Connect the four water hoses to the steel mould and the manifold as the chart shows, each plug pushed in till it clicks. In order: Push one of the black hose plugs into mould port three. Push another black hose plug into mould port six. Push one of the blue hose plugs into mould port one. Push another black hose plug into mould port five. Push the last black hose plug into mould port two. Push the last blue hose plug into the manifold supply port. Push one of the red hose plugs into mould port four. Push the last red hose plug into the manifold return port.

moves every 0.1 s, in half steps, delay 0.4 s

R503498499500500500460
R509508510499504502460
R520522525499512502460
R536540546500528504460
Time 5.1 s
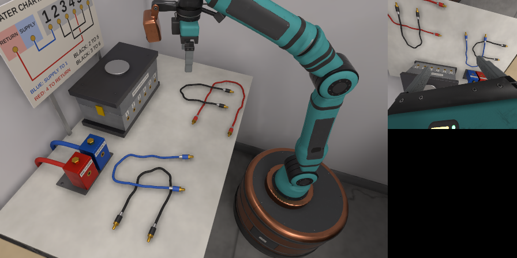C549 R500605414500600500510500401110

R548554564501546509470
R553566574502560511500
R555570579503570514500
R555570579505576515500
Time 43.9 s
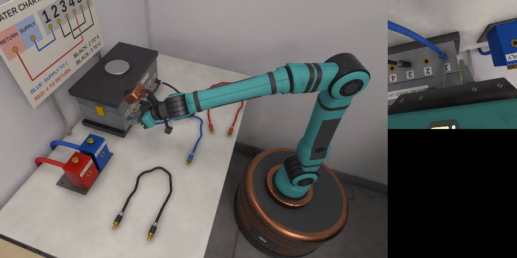C549 R448677415420556521475500403033

R500498358501434487500
R502500353503428486500
R504498347503424486500
R504500347505422487500
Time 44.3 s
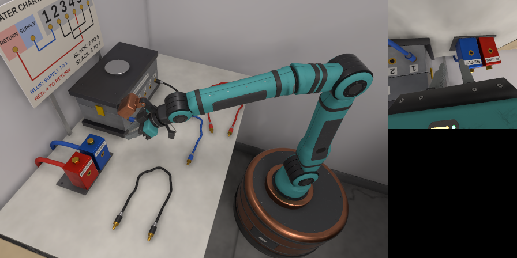C549 R448674392421562496505501400033

R504500347505422487500
R505504350507426488500
R506508354509428488500
R506522363508434490500
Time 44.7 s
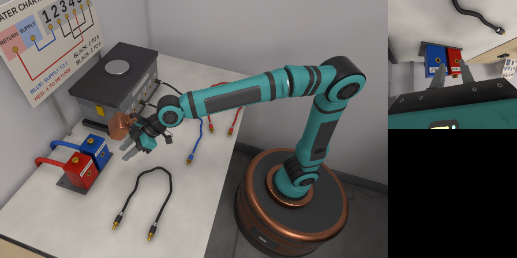C549 R449674368434568470543502410033

R506540376509440493500
R505558405507448494500
R507568434506458496500
R505568465503472497500
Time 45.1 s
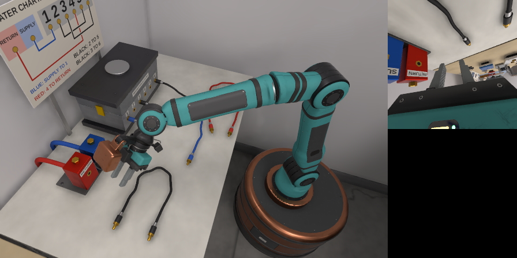C549 R449675342457575449577501436033

R505556487503482497500
R503538497
hold
hold
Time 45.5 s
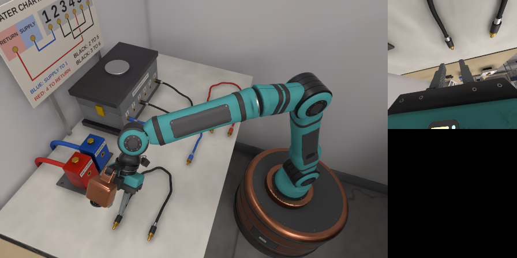C549 R450683325476579443593501463033

hold
hold
hold
hold
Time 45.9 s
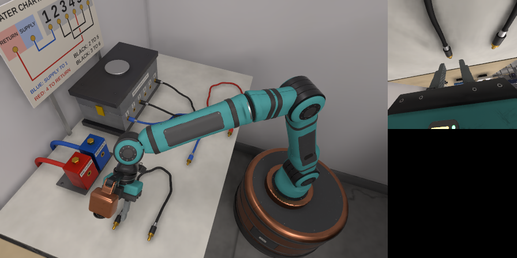C549 R450691323482580442595500470033

R501496503
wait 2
R499504504490500505500
R499512504480500507500
R496518505470500510500
R496518505466500510500
R496522505468500509500
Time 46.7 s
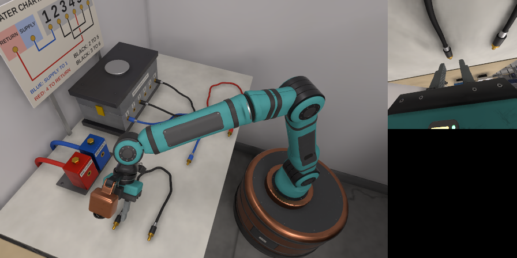C549 R450691323482580442595500470033

R499524504476500508500
R499528504
R501526503
R502520501
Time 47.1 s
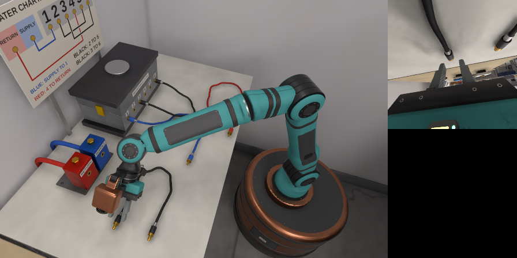C549 R449694323479570432596500470033

hold
hold
hold
R502498501500500500467
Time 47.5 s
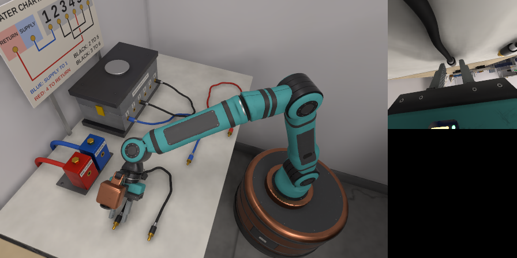C549 R449699323477562425596500470033

hold
hold
R501498503
R501494503
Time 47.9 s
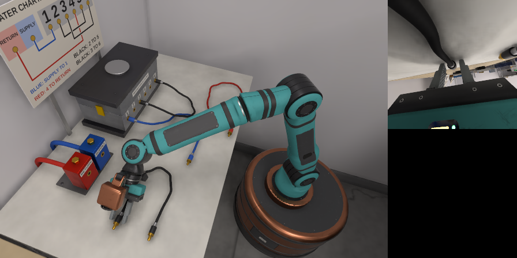C549 R449701323477562425596500470033

R501472503500502500500
R500446504500504500500
R504414517499512502500
R507396537499520502500
R514398568499528502500
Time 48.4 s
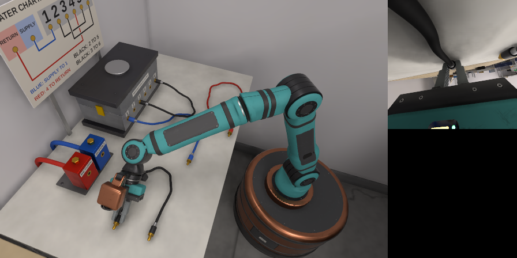C549 R449701323477562425596500470017

R520414596499534502500
R526444620499536502500
R527466633499540502500
R530484638500540500500
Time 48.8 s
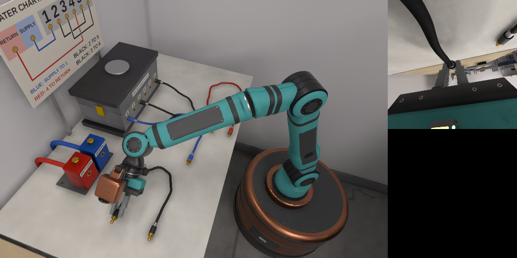C549 R449689326472561426594500465017

R529492640500542500500
R530496643500544500500
R530498643499546502500
R532498644499548502500
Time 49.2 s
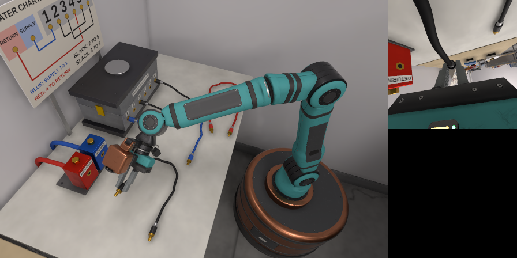C549 R453678344458561433585501447017

R532500644502548501500
R532498644502548501500
R532498644502548501500
R533498646501548503500
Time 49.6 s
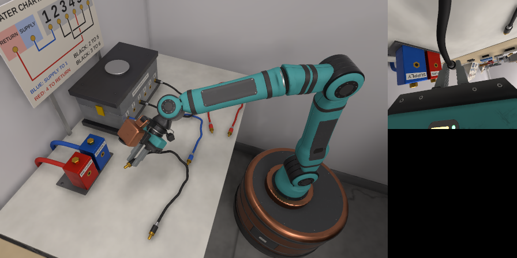C549 R457677367442560444569500428017

R533498646501548503500
R533498646502548501500
R533498646500548500500
R536498645500546500500
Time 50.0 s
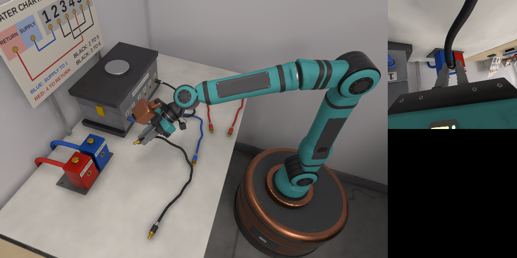C549 R462677391429559462547500412018

R537498646502546501500
R537498646502544501500
R537498646502542501500
R536498645502540501500
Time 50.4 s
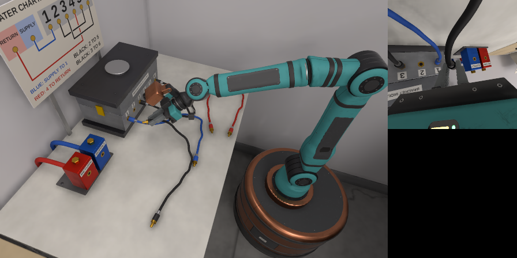C549 R467677416421559483521500402018

R534504644502538501500
R526514637502536501500
R515526626502532501500
R491540593502524501500
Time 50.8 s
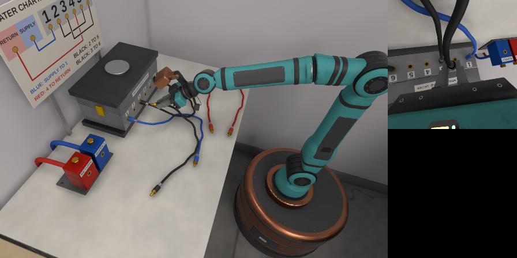C549 R473677440419558503496499400018

R470546561502516501500
R457536533
R456520519
R472506511
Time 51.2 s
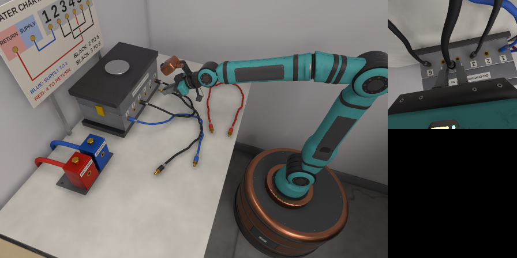C549 R477679463421558519476499403018

hold
hold
R501498498
R501498498
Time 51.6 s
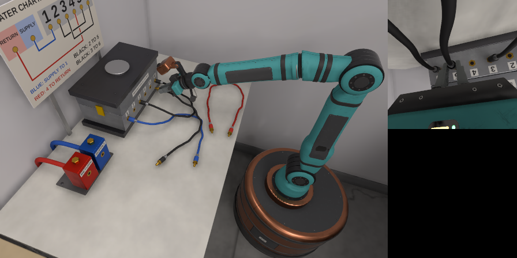C549 R471686471422557525469500405018

hold
hold
hold
R501496496
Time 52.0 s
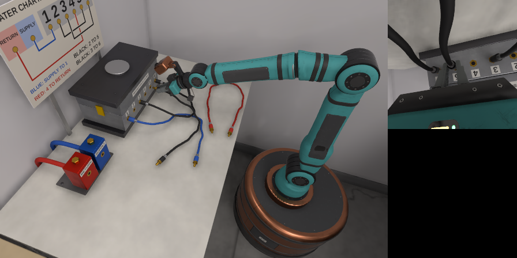C549 R469686472422557525469500405018

R502496494
hold
R503496497
hold
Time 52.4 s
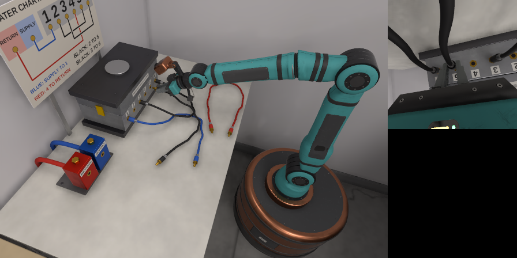C549 R469686472422557525469500405018

hold
hold
R497498503
R490498505
R482498508
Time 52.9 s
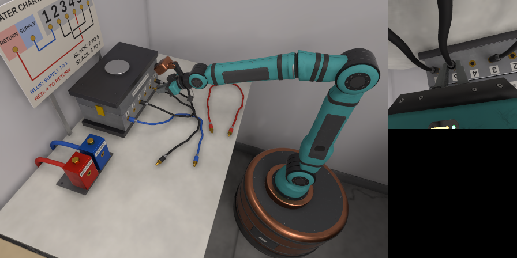C549 R469686472422557525469500405018

R477498508
R477496508
R476494508
R475496509
R473496509
